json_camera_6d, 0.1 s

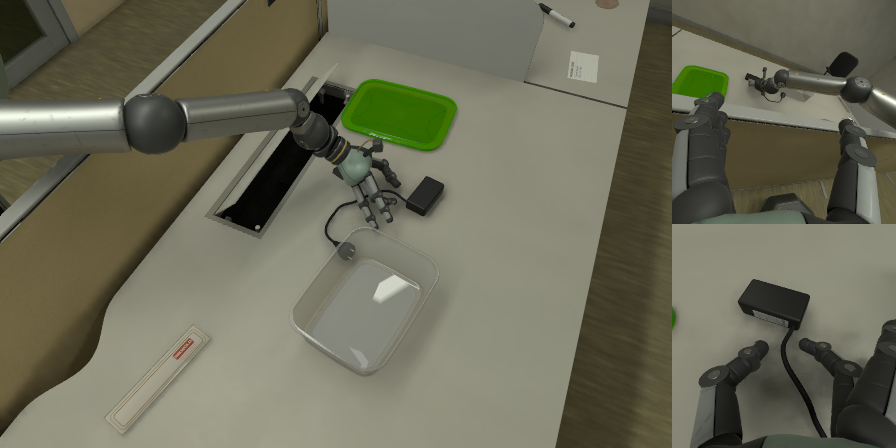R 128 -75 1134, 77 51 37, -22 76 -61, 35, tips 0 -27 145, 23 103 129, 0 25 146, -23 103 129. L -347 -505 1028, 71 69 -16, -57 42 -71, 126, tips 0 76 145, 23 -74 147, 0 -74 147, -23 -74 147. Camera 910, -3 -58 -81
{"right": {"position": [0.128, -0.075, 1.134], "rotation": [0.594, -0.394, -0.701, -0.216, 0.762, -0.611], "gripper": 0.035, "thumb": [0.000, -0.027, 0.145], "index": [0.023, 0.103, 0.129], "middle": [0.000, 0.025, 0.146], "ring": [-0.023, 0.103, 0.129]}, "left": {"position": [-0.347, -0.505, 1.028], "rotation": [0.424, -0.591, -0.686, -0.567, 0.418, -0.710], "gripper": 0.126, "thumb": [0.000, 0.076, 0.145], "index": [0.023, -0.074, 0.147], "middle": [0.000, -0.074, 0.147], "ring": [-0.023, -0.074, 0.147]}}

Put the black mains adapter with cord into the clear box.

{"right": {"position": [0.134, -0.071, 1.137], "rotation": [0.593, -0.395, -0.702, -0.214, 0.763, -0.610], "gripper": 0.035, "thumb": [0.000, -0.027, 0.144], "index": [0.023, 0.103, 0.129], "middle": [0.000, 0.025, 0.146], "ring": [-0.023, 0.103, 0.129]}, "left": {"position": [-0.347, -0.505, 1.028], "rotation": [0.423, -0.590, -0.688, -0.568, 0.419, -0.709], "gripper": 0.126, "thumb": [0.000, 0.076, 0.145], "index": [0.023, -0.074, 0.147], "middle": [0.000, -0.074, 0.147], "ring": [-0.023, -0.074, 0.147]}}
